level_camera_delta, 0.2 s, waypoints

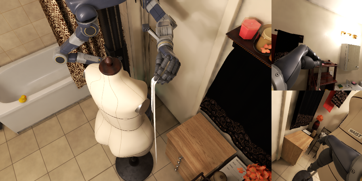R -120 1217 893, 38 92 -11, 63 -35 -69, 96, tips 15 -12 123, 21 106 124, 4 106 125, -13 107 122, -28 104 102. L 38 575 448, -44 38 -81, -51 64 57, 0, tips 14 -41 126, 22 -52 126, 4 -46 125, -12 -47 122, -28 -49 109. Camera 2209, -5 82 57, 100 7 0

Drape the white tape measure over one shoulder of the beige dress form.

R500501500 L459526483500504507500t502486496i498509496m500502498r500499500l500500500
